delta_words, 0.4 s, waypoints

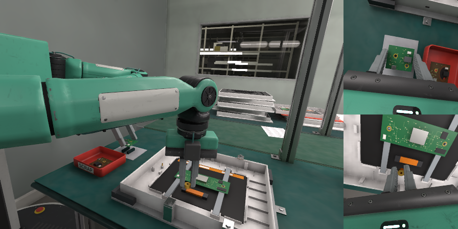R 50 254 362, 0 100 1, 100 0 -2, 14. L -149 259 598, 48 85 -23, -42 0 -91, 55. Base. Camera 308, 1 25 97, 100 -5 0

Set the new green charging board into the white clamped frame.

R right 0 close 14 L right 51 up 37 near 50 tipaway 0 close 5 B500500500
